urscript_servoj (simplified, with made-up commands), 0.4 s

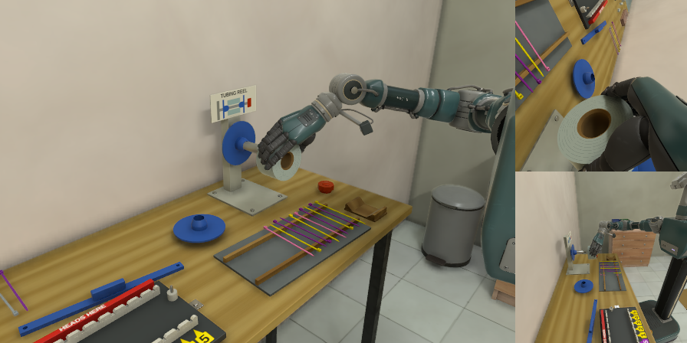R joints 51 70 -45 114 -92 51 128, 544 -209 147, 53 -4 -85, 21 97 8, 96, tips 14 -9 123, 22 105 124, 4 100 126, -13 98 122, -28 98 106. Torso joints 626. Base. Camera 126 598 511, 47 -78 -40, -86 -52 0
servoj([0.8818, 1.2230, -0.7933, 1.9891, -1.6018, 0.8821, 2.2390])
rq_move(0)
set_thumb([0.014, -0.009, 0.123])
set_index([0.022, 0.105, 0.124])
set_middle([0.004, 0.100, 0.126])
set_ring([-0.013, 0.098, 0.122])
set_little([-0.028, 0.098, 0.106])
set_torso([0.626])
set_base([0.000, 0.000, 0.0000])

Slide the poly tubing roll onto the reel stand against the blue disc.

servoj([0.9368, 1.1715, -0.8260, 1.8781, -1.5439, 0.8948, 2.1066])
rq_move(39)
set_thumb([0.013, 0.022, 0.127])
set_index([0.020, 0.082, 0.129])
set_middle([0.005, 0.089, 0.126])
set_ring([-0.013, 0.094, 0.123])
set_little([-0.027, 0.099, 0.105])
set_torso([0.625])
